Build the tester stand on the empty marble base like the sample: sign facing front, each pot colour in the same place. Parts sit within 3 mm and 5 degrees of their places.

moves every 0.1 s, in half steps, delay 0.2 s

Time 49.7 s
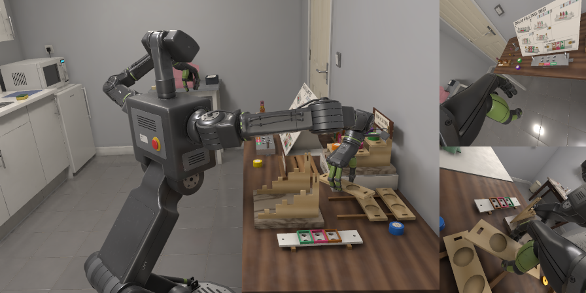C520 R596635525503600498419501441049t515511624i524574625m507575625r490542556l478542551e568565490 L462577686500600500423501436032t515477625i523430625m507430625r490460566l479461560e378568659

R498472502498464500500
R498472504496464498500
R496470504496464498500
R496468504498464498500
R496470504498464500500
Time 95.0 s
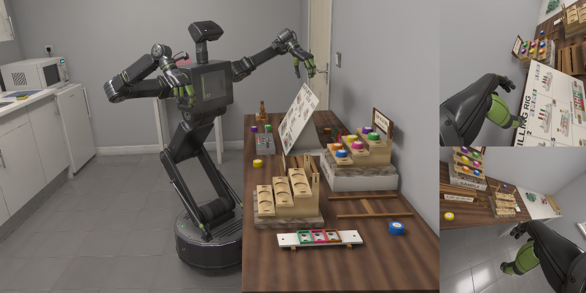C520 R461576606500600499564499423066t515506624i524588626m506588626r490540566l479539559e383567646 L600574697516599494446513583066t515494624i524412626m506412625r490460566l479460559e591547794

hold
L520502508500504500500t500498500i500502500m500502500
L541504527500508498500t500496500i499501500
L555508541500518496500t500499500i500501500
L559514543500528494500
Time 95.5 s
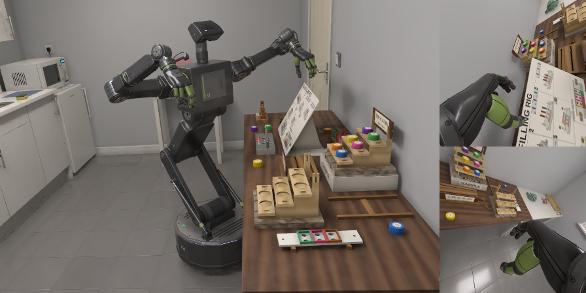C520 R460577605500600500564500424066t515506624i524588626m506588626r490540566l479539559e383567646 L604575699517598495448513585063t515492624i524414626m506414625r490460566l479460559e592550798

L555520539500532494500
L549524533500534492500
L543528529500536492500
L539532527502536492500
L537536527502536492500
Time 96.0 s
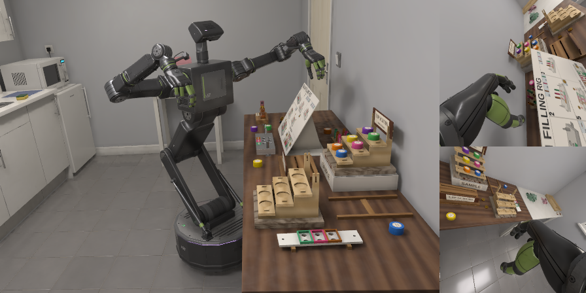C520 R461577606500600500564500424066t515506624i524588626m506588626r490540566l479539559e383567646 L619580709520597490476515596063t515492624i524414626m506414625r490460566l479460559e591561808

L535542525500534492500
L532546523500534492500
L530548523502536490500
L526548519502536490500
L522552516500536492500
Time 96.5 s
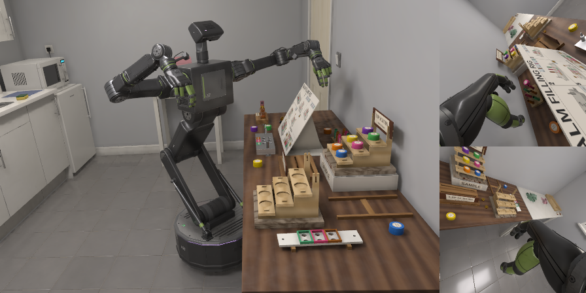C520 R461577606500600500564500424066t515506624i524588626m506588626r490540566l479539559e383567646 L629592715523596484510514599063t515492624i524414626m506414625r490460566l479460559e590567811

L518554514500534492500e502504496
L518554514502534492500
L516552512502536492500
L512558510502536492500
L510556508500534490500
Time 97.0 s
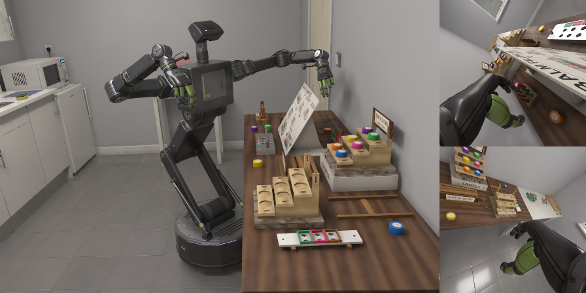C520 R461577606500600500564500424066t515506624i524588626m506588626r490540566l479539559e383567646 L634607718523595478542511590063t515492624i524414626m506414625r490460566l479460559e592569809

L510556508502534490500
L508558506502536492500
L506558506502536492500
L506558506502536492500
L504558504502536492500
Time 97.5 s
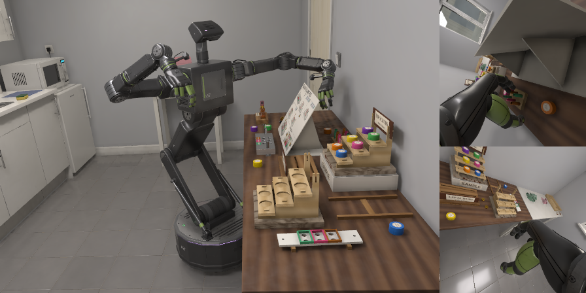C520 R461577606500600500564500424066t515506624i524588626m506588626r490540566l479539559e383567646 L637624719521594472570506572063t515492624i524414626m506414625r490460566l479460559e595573802

L502564504500532492500e511514462
L502568504500526494500
L502558504502518496500
L500544502
L498522502500502498500
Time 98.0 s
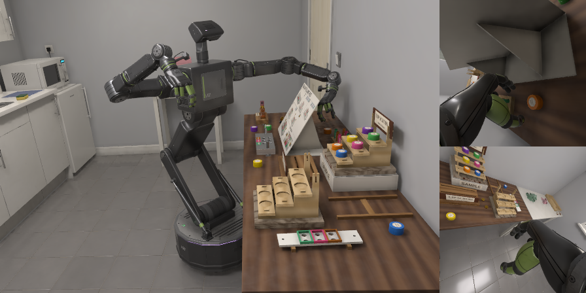C520 R461577606500600500564500424066t515506624i524588626m506588626r490540566l479539559e383567646 L637641720518593467586501550063t515492624i524414626m506414625r490460566l479460559e598577792

hold
hold
hold
L500498500
hold
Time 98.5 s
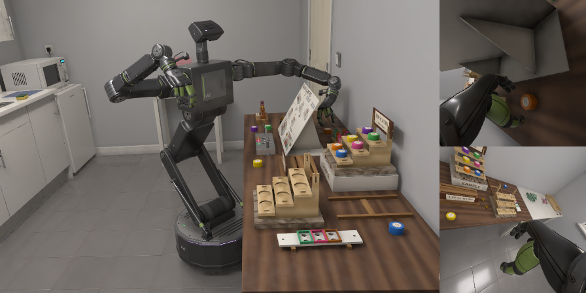C520 R461577606500600500564500424066t515506624i524588626m506588626r490540566l479539559e383567646 L637644720518593467587500550063t515492624i524414626m506414625r490460566l479460559e598579792

L498510502500502500500t500495500i500504500m500505500
L498530506
L500542508500502500500t500495500i500504500m500505500
L500540504t500496500i500505500m500505500
L498528502t500496500i500505500m500505500
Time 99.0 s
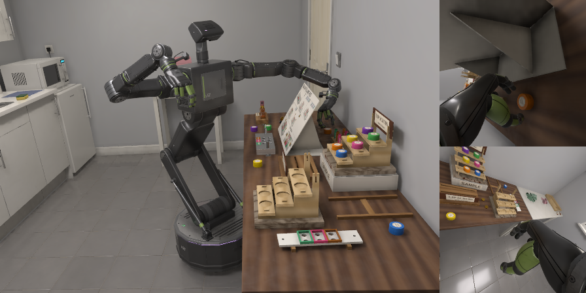C520 R461577606500600500564500424066t515506624i524588626m506588626r490540566l479539559e383567646 L637650721518593467587500549054t515488624i524418626m506419625r490460566l479460559e598581790

Lt500496500i500505500m500505500
L498500502498500498500t500496500i500505500m500505500
Lt500496500i500506500m500505500
Lt500496500i500506500m500505500
L500498500t500496500i500506500m500505500
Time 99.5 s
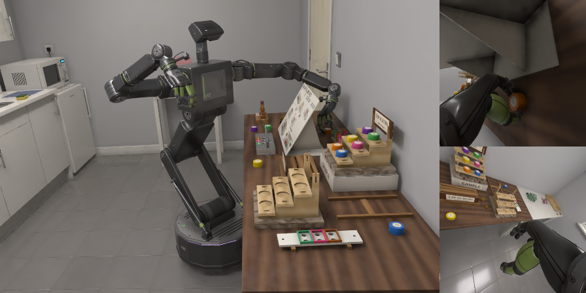C520 R461577606500600500564500424066t515506624i524588626m506588626r490540566l479539559e383567646 L637654721518592466588500548040t515482624i524426626m506427625r490460566l479460559e598583790

Lt499500500i500501500m501500500
Lt500494499i499503499m500501499
Lt501488498i499505499m500504499r500500497l500500498
Lt502484497i499507498m500506498
Lt502486497m500506498r500500497l501500497
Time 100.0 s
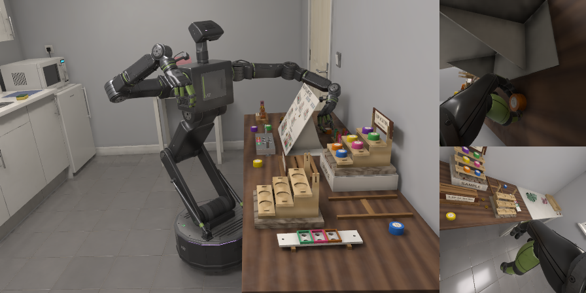C520 R461577606500600500564500424066t515506624i524588626m506588626r490540566l479539559e383567646 L638654720518592466588500548036t515480624i524429626m506429625r490460565l479460559e598583789

Lt501485497i499509498m500508498r500500497
Lr500500497l501499498
Lr500500497l500500498
hold
L498496502r500499497l500500498
hold
L498496502
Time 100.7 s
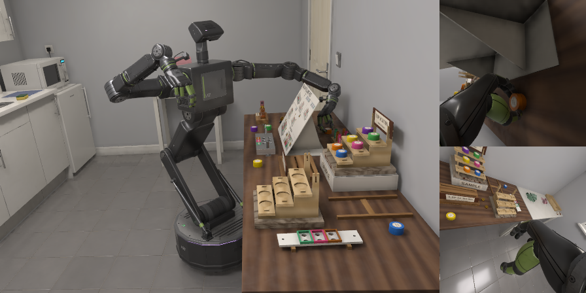C520 R461577606500600500564500424066t515506624i524588626m506588626r490540566l479539559e383567646 L637654720518592466588500548035t515480624i524429625m506430625r490460559l479460554e598583789

Lr499499498l500499498
hold
L498494502
L498474502r500498499l500499499
L498450500
L496426500
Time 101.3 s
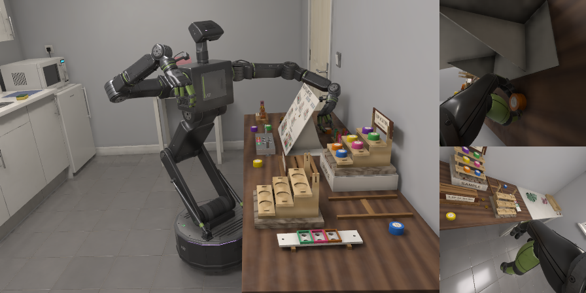C520 R461577606500600500564500424066t515506624i524588626m506588626r490540566l479539559e383567646 L637653721518592467588500548035t515480624i524429625m506430625r490458556l478459551e598582790

L496408502
L496398502500502500500
L494398502
L492398500500504502500e498468504
L490398502502506502500e500466496
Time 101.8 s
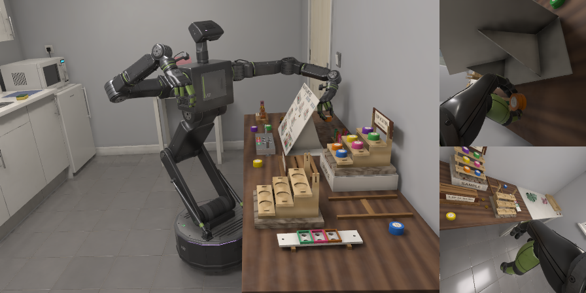C520 R461577606500600500564500424066t515506624i524588626m506588626r490540566l479539559e383567646 L637631721518592466588500548035t515480624i524429625m506430625r490457555l478458551e597575795

L488396502500510500500e502466490
L486398502500514500500e500468486
L482396502500518500500e500466480
L478400502500522500500e501464474
L472400503500526500500e501460470
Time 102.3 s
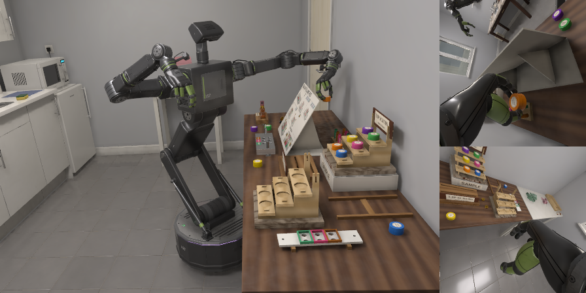C520 R461577606500600500564500424066t515506624i524588626m506588626r490540566l479539559e383567646 L634603721515593465592500539035t515480624i524429625m506430625r490457555l478458551e597566793

L464404503500528500500
L454408503500530500500
L442416505500532500500
L430434507500534500500
L420454506502536500500e492478508
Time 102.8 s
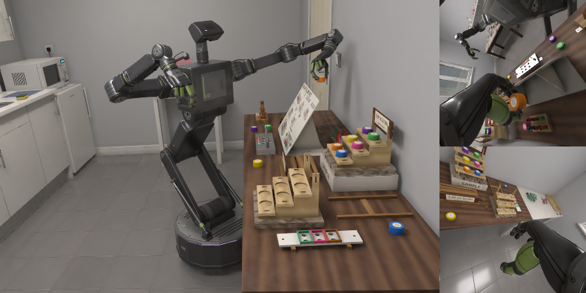C520 R461577606500600500564500424066t515506624i524588626m506588626r490540566l479539559e383567646 L624578722506592462599500515035t515480624i524429625m506430625r490457555l478458551e596557787

L414476506500536502500e494484516
L414490506500534502500e496494518
L418500506500534502500e498500514
L420500506500536502500e498500508
L426506506500536502500e500502504
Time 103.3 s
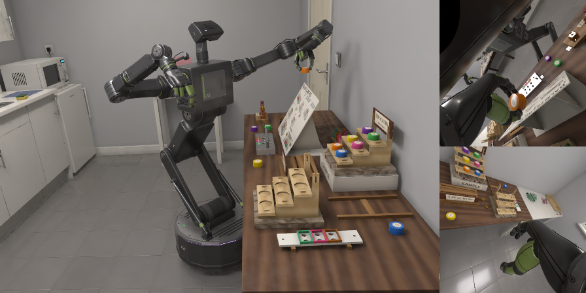C520 R461577606500600500564500424066t515506624i524588626m506588626r490540566l479539559e383567646 L602570723494593463598499482035t515480624i524429625m506430625r490457555l478458551e595554791

L432516505500536502500e502506500
L442532503500534500500e504510498
L454548503500534500500e504514498
L470556503500536502500e506516490
L480560502500536502500e506516488
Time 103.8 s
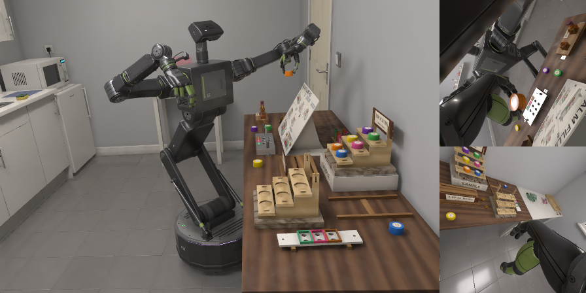C520 R461577606500600500564500424066t515506624i524588626m506588626r490540566l479539559e383567646 L583575724483593467587499451035t515480624i524429625m506430625r490457555l478458551e595555791

L486564502500532500500
L490566502500528500500
L496558502500518500500
L498542502498508500500
L498522502
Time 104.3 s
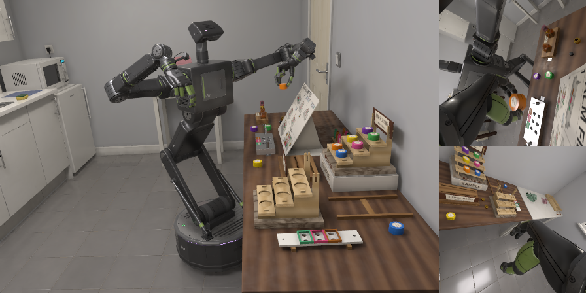C520 R461577606500600500564500424066t515506624i524588626m506588626r490540566l479539559e383567646 L579592725473593474569500428035t515480624i524429625m506430625r490457555l478458551e597561788

L500504502500500500500
hold
hold
hold
B502498500
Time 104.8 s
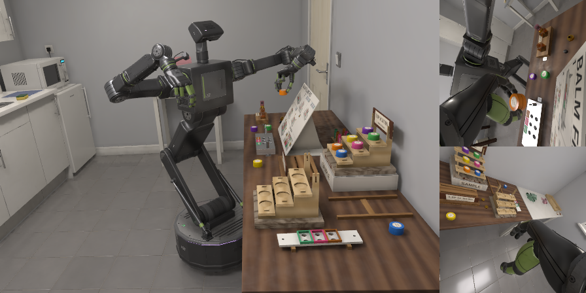C520 R461577606500600500564500424066t515506624i524588626m506588626r490540566l479539559e383567646 L579597725473593475568500427035t515480624i524429625m506430625r490457555l478458551e597562788

B505494500
B510490500
B514485500
L498500496 B519480500
B522476501
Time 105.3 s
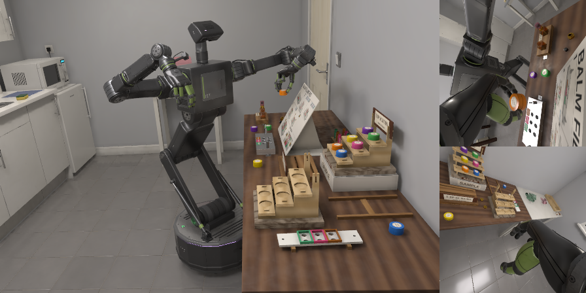C520 R460576602500600499564499424066t515506624i524588626m506588626r490540566l479539559e383567641 L578597720473593474568500427035t515480624i524429625m506430625r490457555l478458551e597562782

B526473501
B529469500
B533465500
B536461501
B538459501
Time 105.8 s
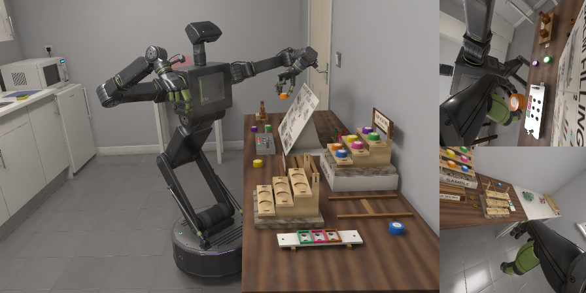C520 R458576580500600499565499424066t515506624i524588626m506588626r490540566l479539559e380567619 L576597699473593474568500427035t515480624i524429625m506430625r490457555l478458551e594562761

B542456500
B543454500
B545452501
B547450501
B549448501
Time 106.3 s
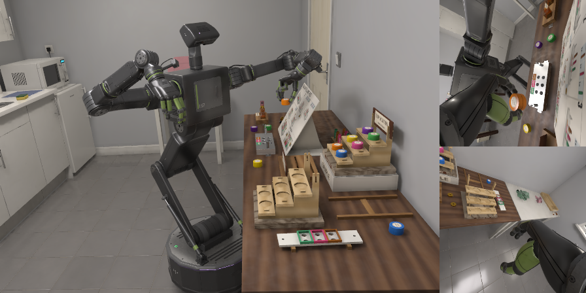C520 R455577547500600500565500424066t515506624i524588626m506588626r490540566l479539559e377567586 L572597666473593474568500427035t515480624i524429625m506430625r490457555l478458551e590562729

B549447501
B551446501
B551446500
L500498500 B550447500
Lt502485497i499508499m499508497 B550447501
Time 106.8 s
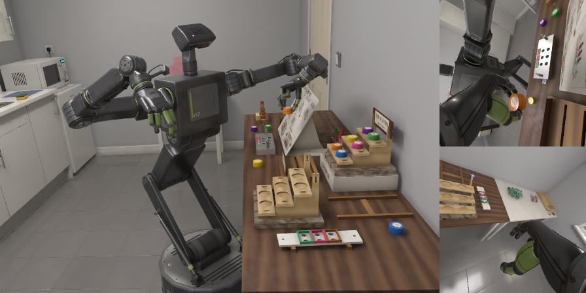C520 R451577507500600500565500424066t515506624i524588626m506588626r490540566l479539559e373567547 L568597626473593474568500427035t515480624i524429625m506430625r490457555l478458551e586562690

B550448501
B549448501
B546450500
B545452501
B543455501
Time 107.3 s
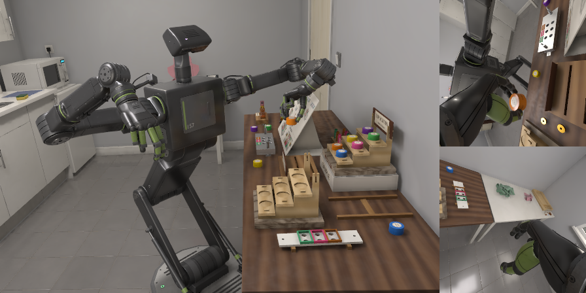C520 R448577468500600500565500424066t515506624i524588626m506588626r490540566l479539559e370567508 L564597587473593474569500427035t516480624i524429626m505430625r490457555l478458551e582562651

Lt500485497m500507498 B540457501
B537460500
B535463500
B532466500
B529469501
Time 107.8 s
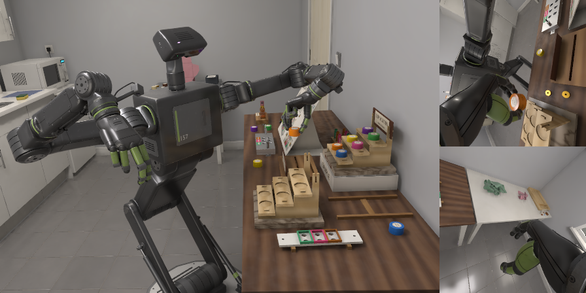C520 R445577437500600500565500424066t515506624i524588626m506588626r490540566l479539559e367567476 L561597557473593474569500427035t516480624i524429626m505430625r490457555l478458551e579562621

B525474501
B521478500
B517481500
B513486500
B510490500
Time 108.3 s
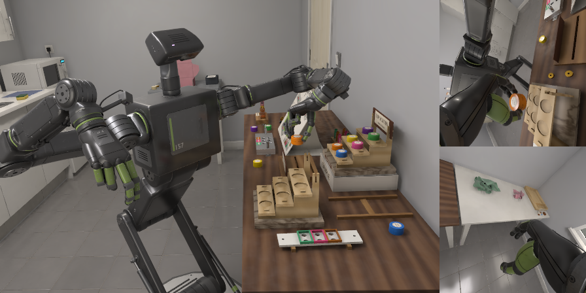C520 R443577418500600500565500424066t515506624i524588626m506588626r490540566l479539559e365567457 L560597538473593474569500427035t516480624i524429626m505430625r490457555l478458551e577562602

B505495500
hold
hold
hold
Lt499485497
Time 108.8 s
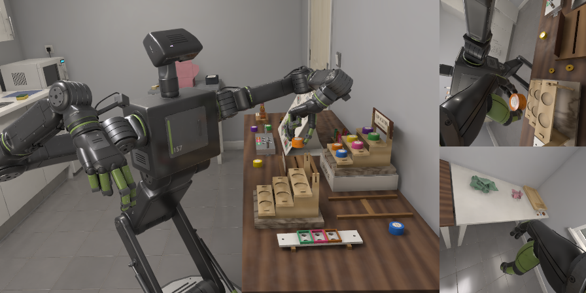C520 R443577414500600500565500424066t515506624i524588626m506588626r490540566l479539559e365567454 L559597535473593474569500427035t516480624i524429626m505430625r490457555l478458551e577562598

hold
hold
hold
hold
L478500508500502500500
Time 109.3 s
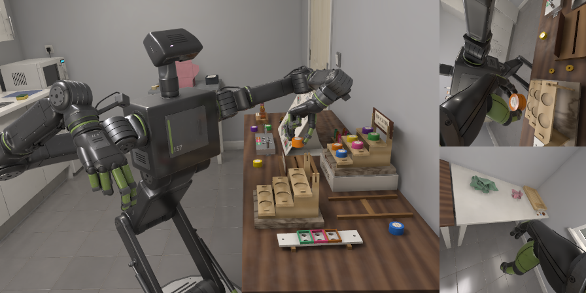C520 R443577414500600500565500424066t515506624i524588626m506588626r490540566l479539559e365567454 L559597534473593474569500427035t514480624i524429626m505430625r490457555l478458551e577562598

L456502509500506500500
L436512511500516500500
L426524512500524498500
L426540512502530498500
L432556511502532500500t502485497e505504470
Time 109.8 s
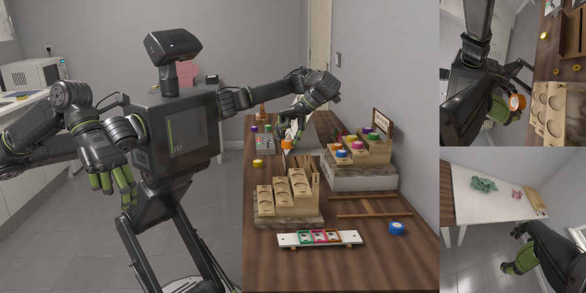C520 R443577414500600500565500424066t515506624i524588626m506588626r490540566l479539559e365567454 L547600536471593477560499420035t514480624i524429626m505430625r490457555l478458551e577563598

L444572509502532500500
L458578509500532500500
L470586507500534500500
L480588504500532498500e505532452
L488584502500526498500e503528458
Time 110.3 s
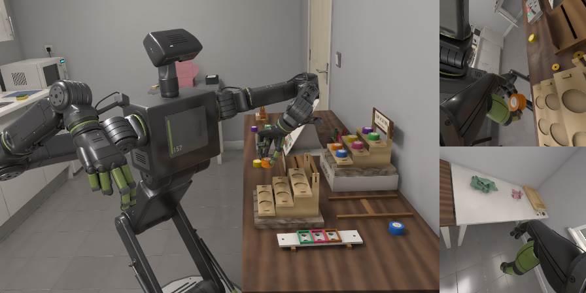C520 R443577414500600500565500424066t515506624i524588626m506588626r490540566l479539559e365567453 L533620539467594489533500406035t515480624i524429626m505430625r490457555l478458551e579568588

L494576504500520500500e501528468
L498558504500512500500
L500538502
L500518502
hold
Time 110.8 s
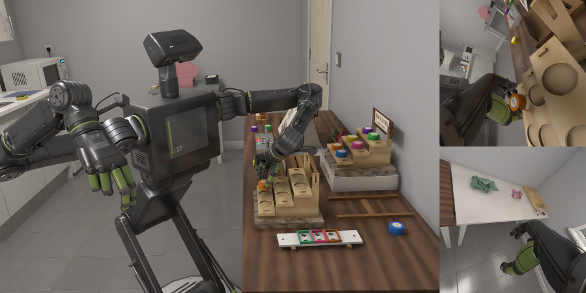C520 R443577414500600500565500424066t515506624i524588626m506588626r490540566l479539559e365567453 L531638539466594494518501402035t515480624i524429626m505430625r490457555l478458551e579575581

hold
hold
L502500502
L502504502500502500500
L502508502
L502508500500504500500
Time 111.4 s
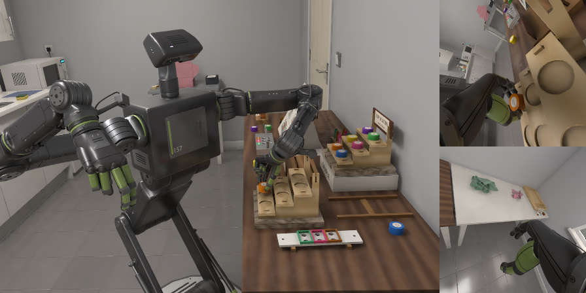C520 R443577414500600500565500424066t515506624i524588626m506588626r490540566l479539559e365567453 L531640539466594494518501402035t515480624i524429626m505430625r490457555l478458551e579576581

L500508500
L500508502
L500506504
L500506502
L500504502
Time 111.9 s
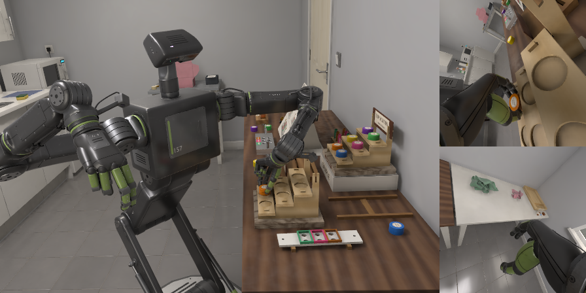C520 R443577414500600500565500424066t515506624i524588626m506588626r490540566l479539559e365567453 L531642539466594495516501401035t515480624i524429626m505430625r490457555l478458551e579577580

L500504502
hold
L500500502
hold
hold
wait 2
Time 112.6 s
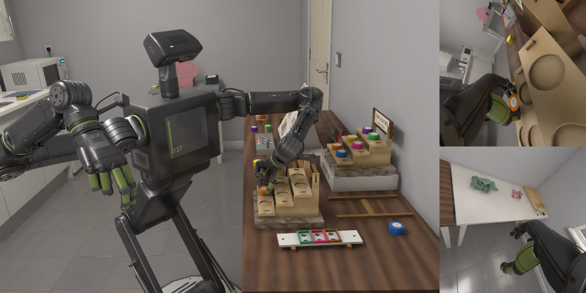C520 R443577414500600500565500424066t515506624i524588626m506588626r490540566l479539559e365567453 L531643539466594495516501401035t515480624i524429626m505430625r490457555l478458551e579577579

L502500502
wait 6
R502496504
R504496504
R504496504498498502500e506504492
R504496504e508508490
Re506510492
R502498504
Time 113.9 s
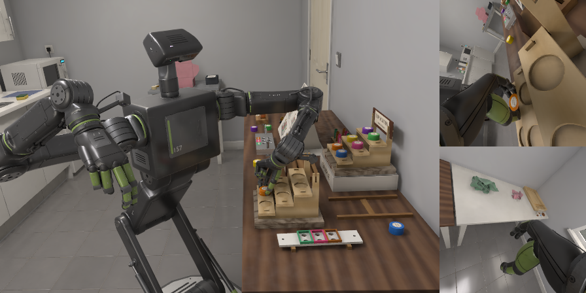C520 R443577414499600499566500425066t515506624i524588626m506588626r490540566l479539559e366568452 L531643539466594495516501401035t515480624i524429626m505430625r490457555l478458551e579577579

R502498504500498500500
Re506508492
hold
R500502502e506512492
Re506512492
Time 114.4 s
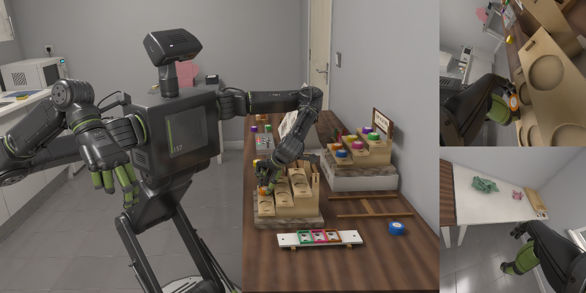C520 R444577415499600499567500425066t515506624i524588626m506588626r490540566l479539559e367570451 L531643539466594495516501401035t515480624i524429626m505430625r490457555l478458551e579577579

R498500502502500500500
R498498502e500510496
R496498504500502498500e502510496
R498500504e500510498
hold
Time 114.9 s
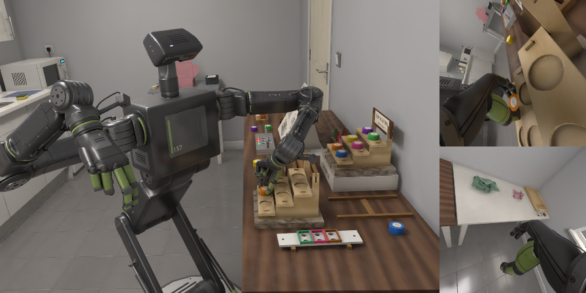C520 R443577414500600500566500425066t515506624i524588626m506588626r490540566l479539559e368573450 L531643539466594495516501401035t515480624i524429626m505430625r490457555l478458551e579577579

R500498502
hold
hold
R512500484t500502500i500498500m500498500 Lt502488498i499507498m500506498
R527504467500502500500t500504500i500499500 L500496502t501495499i500503499m500503499
R539518451500508500500t500501500i500499500 L500476502t500501500i500499500m500499500
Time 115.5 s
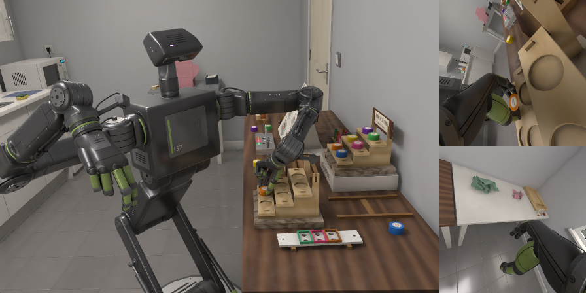C520 R444577413500600500566500425066t515507624i524587626m506587626r490540566l479539559e369574449 L531643539466594495516501401035t515480624i524429626m505430625r490457555l478458551e579577579

R543534441500512500500t500506500i500498500m500497499r500500499 L500450502500498500500t499502500i500497500m500497500
R539558447500512500500t500499500i500499500m500500499r500499500 L502432502500488500500t499504500i500495500m500495500
R529574461498512500500r500499500 L502426504500476502500t500510500i500488500m500489500r500502504l500501503
R516578476498512500500r500500501 L504438506498468502500t500507500i500491500r500501503e497472542
R508576488498512500500 L504452506498466502500m501494500r500502506l501502506
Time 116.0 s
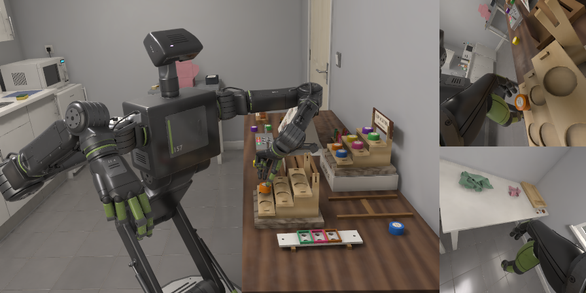C520 R454590399500600501559501419061t515509624i524585626m506586625r490540566l479539559e377577444 L532630539466594492525501403047t515485624i524422626m506423625r490458556l478458551e579572584

R504560496m500500501 L504464506498464504500l500501503
R502542500500504500500 L506468506498462504500t500499500l500500503
R500518502 L506470506500464504500r500500502l500500502
R500504504 L506472504500464504500r500500502
L504472504498464504500i499501500r500500502
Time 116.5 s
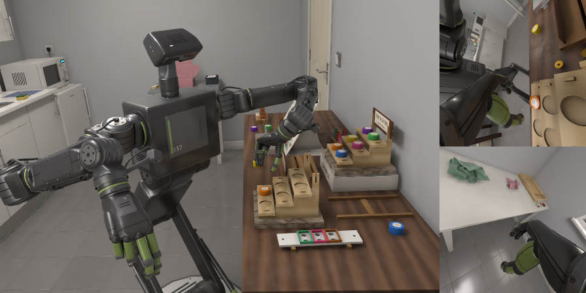C520 R455604397500600500553500416063t515508624i524585626m506586626r490540567l479540559e375580445 L533620539469593480556500417056t515489624i524417626m506418625r490460563l478460557e578569597

L506472506498464504500r500500502l501500501
L506470506500464504500r500500502
L506470504500464506500
L508472504500464506500l500501501
L508472504500464504500
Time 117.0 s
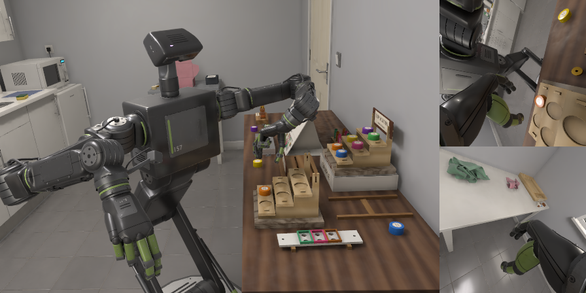C520 R455604397500600500554500416063t515508624i524585626m506586626r490540567l479540559e375580445 L535612540474591469580503440056t515488624i523418626m506418625r490460566l479460559e575570610

L508472506500464504500
L508472506500466506500
L510474506500464506500
L510474504500464506500
L510474504502464506500
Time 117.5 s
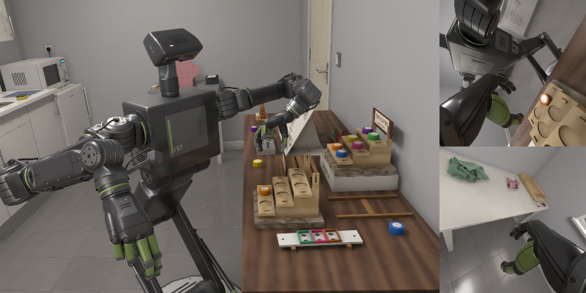C520 R455604397500600500554500416063t515508624i524585626m506586626r490540567l479540559e375580445 L538605540482590461595507471056t515488624i523418626m506418625r490460566l478461560e570572622

L512474504502464504500
L514474504502464504500
L514474504500466506500
L514476504500466506500
L514476504502464506500
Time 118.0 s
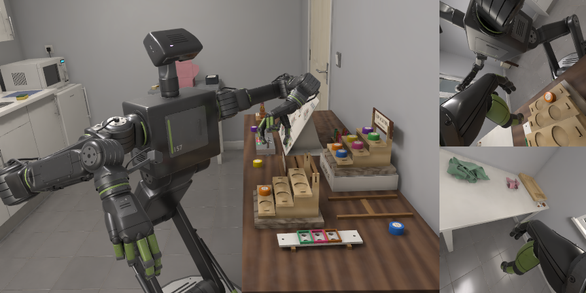C520 R455604397500600500554500416063t515508624i524585626m506586626r490540567l479540559e375580445 L542598541491590458599512504056t515488624i523418626m506418625r490460566l478461560e565574631

L516476504502464506500
L516478502502464506500
L518478502502464508500
L518480502502464508500
L518480502504466506500e488514514
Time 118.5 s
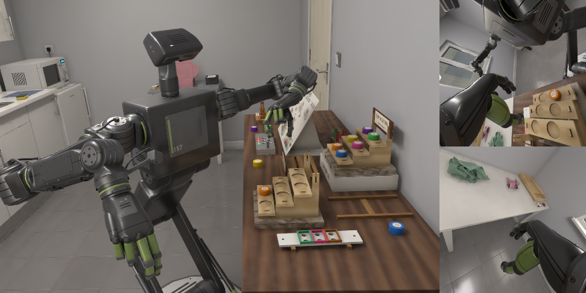C520 R455604397500600500554500416063t515508624i524585626m506586626r490540567l479540559e375580445 L547592542500591458591518537056t515488624i523418626m506418625r490460566l478461560e559576637

Re498494500 L518480504504466506500
L520480502504464506500e488512512
R500496500 L522480502502464506500
L522484502504464508500
L522482502504466508500
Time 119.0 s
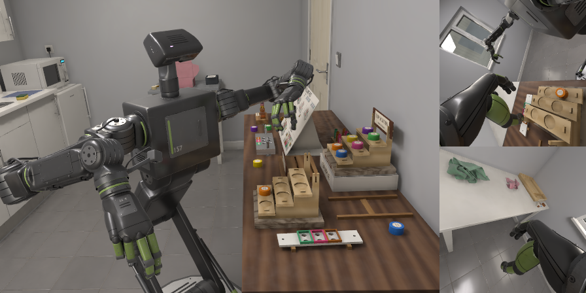C520 R455605397500600500554500416063t515508624i524585626m506586626r490540567l479540559e375580445 L552588542507592462572522566056t515488624i523418626m506418625r490460566l478461560e556579641

L522484502504466508500
L524486502504464508500
L524486502504464508500
L524486502504466508500
L526488501506466508500
